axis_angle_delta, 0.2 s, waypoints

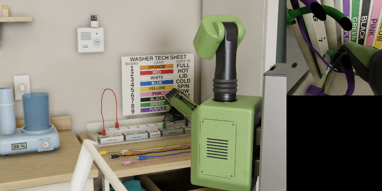R 462 -802 55, -36 -64 -68, 86 -51 3, 0, tips 8 40 123, 16 60 127, 7 45 63, -10 43 56. Base. Camera -189 1037 542, 42 -89 -19, -91 -42 -1

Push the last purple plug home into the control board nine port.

position: -0.7 -0.3 -1.6; rotation: 0.56 0.80 0.23 1.3; gripper: 0.0; thumb: 1.1 3.2 -1.6; index: 0.7 -4.1 -2.2; middle: -0.1 0.0 0.0; ring: 0.0 0.0 0.0
base: 0.0 0.0 0.0
